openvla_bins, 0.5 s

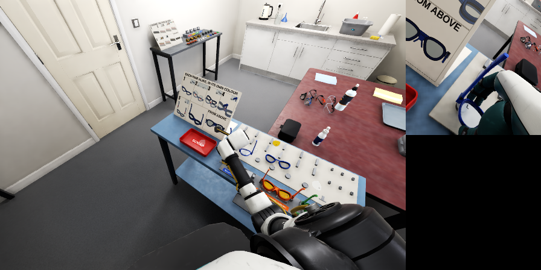R 164 53 843, -11 58 81, 49 -68 55, 39, tips 15 18 124, 24 72 125, 6 72 125, -10 41 56, -22 41 51. Base. Head -23 47. Camera 714, 0 -68 -73

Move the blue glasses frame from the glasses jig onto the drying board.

128 121 149 127 129 127 65 128 128 128 128 128 128 128 128 128 128 129 128 128 128 128 128 128 128 128 128
